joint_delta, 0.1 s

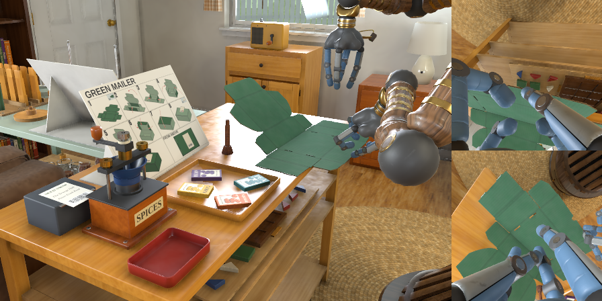R joints 51 77 -90 123 79 -96 -18, 559 -173 208, 0 0 -100, 0 100 0, 0, tips 0 24 164, 33 5 189, -1 33 190, -33 4 189. L joints 65 45 -128 137 13 -84 35, 436 27 22, 41 -24 -88, -61 65 -46, 15, tips 0 0 179, 34 0 132, 0 -34 132, -34 0 132. Torso joints 353. Base. Camera 165 1340 537, 46 -81 -37, -87 -50 0

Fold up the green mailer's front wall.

R494491494490489502529500t500505495i500500500m500498500r501500500 L501504495500501506497501t500501500i500500501m500500500r500500500 B500500500
